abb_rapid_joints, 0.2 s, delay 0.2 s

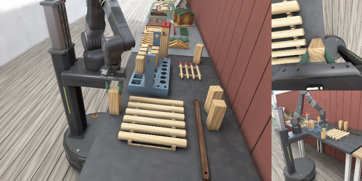R joints 50 32 101 0 47 -139, 279 -360 944, 0 0 -100, -100 2 0, 49. Torso joints 477. Base. Camera 487 -1086 1454, -12 82 -56, 99 15 1
MoveAbsJ [49.8,31.9,100.8,0.1,47.4,-138.6], vmax, fine, tool0;
g_MoveTo 49.4;
Set_torso [477.2];
Set_base [0.0,0.0,0.0];

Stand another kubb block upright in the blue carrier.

MoveAbsJ [48.2,26.4,100.9,0.1,52.8,-137.1], vmax, fine, tool0;
g_MoveTo 39.5;
Set_base [-0.1,-0.1,0.0];
